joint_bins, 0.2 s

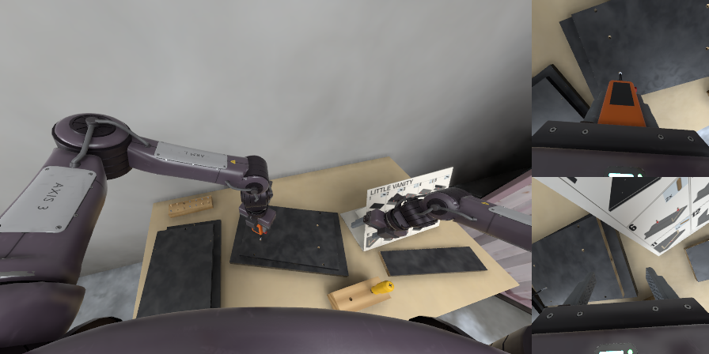R joints 72 83 -103 103 -46 2 -52, 404 -376 928, 17 25 -95, -33 -90 -30, 80. L joints 93 15 -115 102 -65 -4 -34, 407 24 968, 4 -1 -100, -48 -88 -1, 42. Torso joints 864. Base. Head 0 50. Camera 129 -3 1571, 64 0 -77, 0 -100 0

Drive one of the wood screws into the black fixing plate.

128 128 128 128 128 128 128 185 128 128 128 128 128 128 128 74 128 128 128 128 128 128
